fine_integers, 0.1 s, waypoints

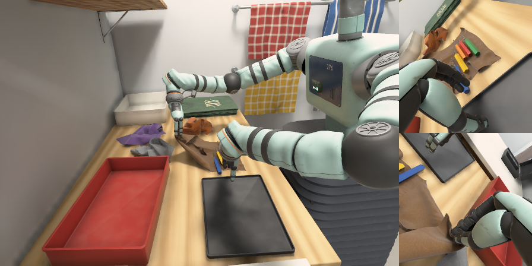R 594 -78 890, 5 1 -100, -2 100 0, 0, tips 10 33 105, 18 39 104, 3 42 106. L 435 111 832, 0 -6 -100, -5 100 -6, 50, tips 12 -8 104, 18 -71 105, 3 -71 105. Base. Camera 551 714 1258, -4 -90 -43, -100 7 -5
59360,-7759,88971,-357,30933,76,0,991,3343,10460,1806,3852,10427,264,4170,10550,43494,11112,83198,835,-31346,945,5028,1242,-788,10434,1755,-7073,10524,348,-7077,10510,0,0,0

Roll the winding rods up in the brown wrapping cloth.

59363,-7760,88977,-356,30930,81,0,1629,6185,9029,1483,2213,9557,443,3089,9945,44415,10289,82772,860,-31248,-1996,5020,1247,-775,10434,1751,-7090,10524,354,-7012,10507,-18,10,-3
